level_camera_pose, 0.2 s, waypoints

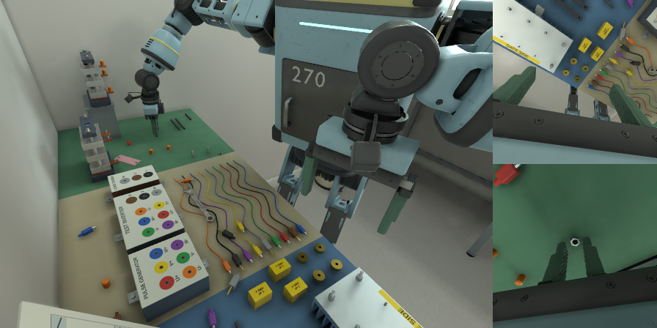R -358 501 960, 0 100 0, -21 0 98, 24. L 157 261 283, 0 100 0, -78 0 63, 110. Base. Camera 529, 2 56 83, 100 -4 0
R410625490500600500479500598024 L539565321500600500422500563110 B500500500

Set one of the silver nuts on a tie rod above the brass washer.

R410628490500600500484500599024
